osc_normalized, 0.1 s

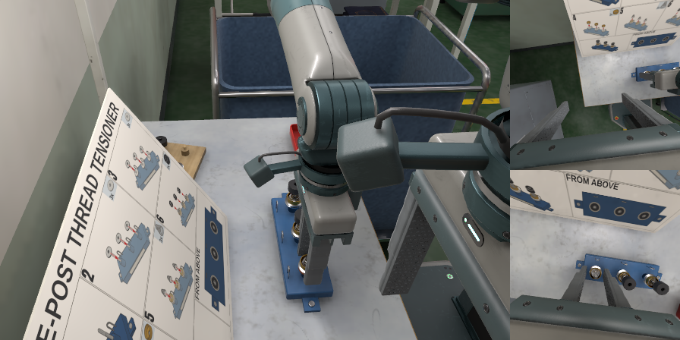R 525 163 48, 0 -1 -100, 0 -100 1, 40. L 505 404 245, 0 0 -100, 0 -100 0, 128. Base. Camera 656 531 555, -9 -75 -66, -99 10 2

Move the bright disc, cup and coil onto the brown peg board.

[-0.003, 0.004, -0.007, 0.000, 0.000, 0.000, 1.00, 0.000, 0.000, 0.000, 0.000, 0.000, 0.000, -1.00, 0.000, 0.000, 0.000]
